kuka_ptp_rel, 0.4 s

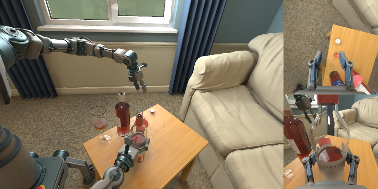R joints 47 29 -64 89 -36 8 -103, 572 42 624, 50 86 -13, 86 -50 0, 72. L joints 70 58 -61 94 60 -74 75, 610 378 662, 33 3 -94, 64 -75 19, 52. Torso joints 162. Camera 517 -371 1174, 10 80 -59, 99 -10 4

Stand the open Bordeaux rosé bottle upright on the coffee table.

R: PTP_REL {A1 -0.26, A2 -0.08, A3 0.22, A4 -0.12, A5 -0.04, A6 0.15, A7 -0.14}
R: GRIP(96.0)
L: PTP_REL {A1 0.02, A2 -0.08, A3 -0.02, A4 -0.13, A5 0.01, A6 0.00, A7 -0.06}
